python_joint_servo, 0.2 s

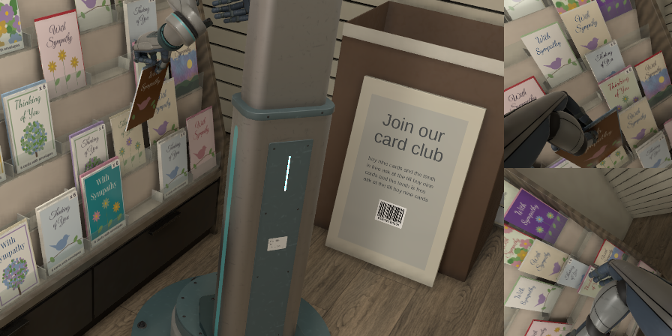R joints 106 17 7 133 -76 86 53, 343 -22 855, 7 99 -14, 87 -13 -48, 93, tips 15 -10 122, 21 103 119, 4 105 123, -13 105 119, -28 101 98. L joints 84 -11 9 127 -11 116 -7, 288 160 705, 32 -12 -94, -82 -53 -21, 0, tips 16 -39 122, 21 -54 121, 6 -52 121, -9 -32 78, -19 -32 70. Torso joints 826. Camera -1293 626 1307, 80 -39 -46, -38 -92 10
right.servo_j([1.844, 0.292, 0.113, 2.327, -1.330, 1.499, 0.919])
right.gripper.move(0.093)
right.move_thumb(0.015, -0.010, 0.122)
right.move_index(0.021, 0.103, 0.119)
right.move_middle(0.004, 0.105, 0.123)
right.move_ring(-0.013, 0.105, 0.119)
right.move_little(-0.028, 0.101, 0.098)
left.servo_j([1.466, -0.194, 0.160, 2.222, -0.192, 2.025, -0.129])
left.gripper.move(0.000)
left.move_thumb(0.016, -0.039, 0.122)
left.move_index(0.021, -0.054, 0.121)
left.move_middle(0.006, -0.052, 0.121)
left.move_ring(-0.009, -0.032, 0.078)
left.move_little(-0.019, -0.032, 0.070)
torso.move(0.826)

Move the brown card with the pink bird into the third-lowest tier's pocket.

right.servo_j([1.844, 0.291, 0.114, 2.327, -1.328, 1.498, 0.920])
left.servo_j([1.588, -0.159, 0.148, 2.342, -0.275, 2.049, -0.157])
left.gripper.move(0.001)
left.move_thumb(0.017, -0.055, 0.116)
left.move_index(0.020, -0.047, 0.119)
left.move_middle(0.005, -0.045, 0.117)
left.move_ring(-0.009, -0.031, 0.078)
left.move_little(-0.018, -0.032, 0.071)
